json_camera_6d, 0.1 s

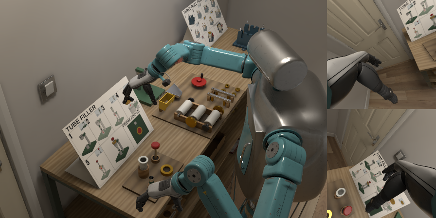R -91 -29 1436, -1 77 64, -100 -6 5, 89, tips 15 -12 123, 18 105 124, 4 78 120. L -9 299 1149, -1 77 64, 100 6 -5, 96, tips 15 12 123, 21 -106 124, 4 -106 125. Base. Camera 1248, 1 -77 -64
{"right": {"position": [-0.091, -0.029, 1.436], "rotation": [-0.078, 0.637, -0.767, -0.997, -0.058, 0.053], "gripper": 0.089, "thumb": [0.015, -0.012, 0.123], "index": [0.018, 0.105, 0.124], "middle": [0.004, 0.078, 0.120]}, "left": {"position": [-0.009, 0.299, 1.149], "rotation": [0.078, -0.637, 0.767, 0.997, 0.058, -0.053], "gripper": 0.096, "thumb": [0.015, 0.012, 0.123], "index": [0.021, -0.106, 0.124], "middle": [0.004, -0.106, 0.125]}, "base": [0.000, 0.000, 0.000]}

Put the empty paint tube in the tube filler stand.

{"right": {"position": [-0.091, -0.029, 1.436], "rotation": [-0.078, 0.637, -0.767, -0.997, -0.058, 0.053], "gripper": 0.073, "thumb": [0.015, -0.012, 0.123], "index": [0.015, 0.106, 0.124], "middle": [0.006, 0.045, 0.077]}, "left": {"position": [-0.009, 0.299, 1.149], "rotation": [0.078, -0.637, 0.767, 0.997, 0.058, -0.053], "gripper": 0.096, "thumb": [0.015, 0.012, 0.123], "index": [0.021, -0.106, 0.124], "middle": [0.004, -0.106, 0.125]}, "base": [0.000, 0.000, 0.000]}
